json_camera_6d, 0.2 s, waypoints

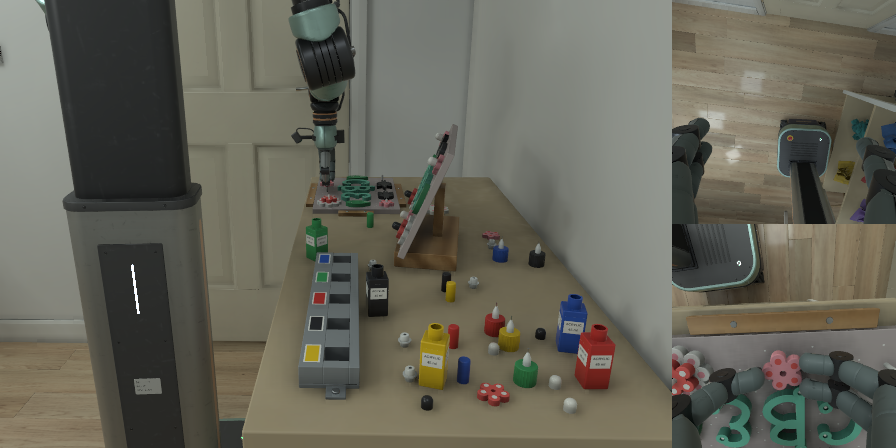R -22 -101 1451, 2 95 31, 2 -31 95, 27, tips 0 -24 130, 12 20 130, -12 20 131. L -559 -409 1569, 0 94 33, 100 -2 4, 126, tips 0 75 145, 12 -74 147, -12 -74 147. Base. Camera 420, 0 -94 -33
{"right": {"position": [-0.022, -0.101, 1.451], "rotation": [-0.999, 0.015, 0.031, 0.025, -0.314, 0.949], "gripper": 0.027, "thumb": [0.000, -0.024, 0.130], "index": [0.012, 0.020, 0.130], "middle": [-0.012, 0.020, 0.131]}, "left": {"position": [-0.559, -0.409, 1.569], "rotation": [-0.048, -0.329, 0.943, 0.999, -0.019, 0.044], "gripper": 0.126, "thumb": [0.000, 0.075, 0.145], "index": [0.012, -0.074, 0.147], "middle": [-0.012, -0.074, 0.147]}, "base": [0.000, 0.000, 0.000]}

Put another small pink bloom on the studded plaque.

{"right": {"position": [-0.023, -0.098, 1.452], "rotation": [-0.999, 0.015, 0.031, 0.025, -0.316, 0.949], "gripper": 0.012, "thumb": [0.000, -0.018, 0.127], "index": [0.012, 0.016, 0.129], "middle": [-0.012, 0.015, 0.128]}, "left": {"position": [-0.558, -0.409, 1.569], "rotation": [-0.048, -0.329, 0.943, 0.999, -0.018, 0.044], "gripper": 0.126, "thumb": [0.000, 0.075, 0.145], "index": [0.012, -0.074, 0.147], "middle": [-0.012, -0.074, 0.147]}, "base": [0.000, 0.000, 0.000]}
